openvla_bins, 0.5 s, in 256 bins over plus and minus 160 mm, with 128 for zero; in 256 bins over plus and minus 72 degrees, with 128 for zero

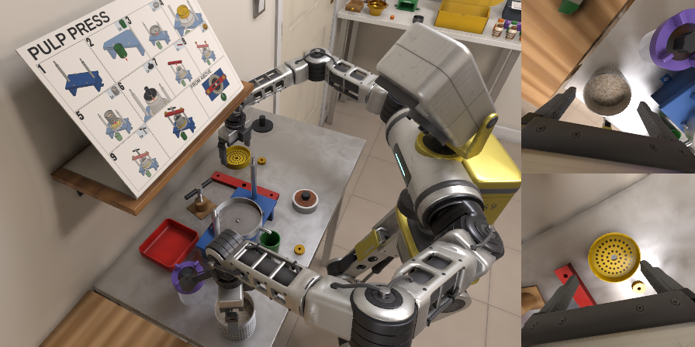R -84 -73 1258, -2 69 73, 62 -56 55, 110. L -60 287 826, 1 71 71, -7 -71 71, 110. Base. Camera 894, -1 -71 -71

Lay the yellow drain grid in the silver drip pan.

127 121 140 125 133 129 254 128 128 128 128 128 128 255 128 128 128
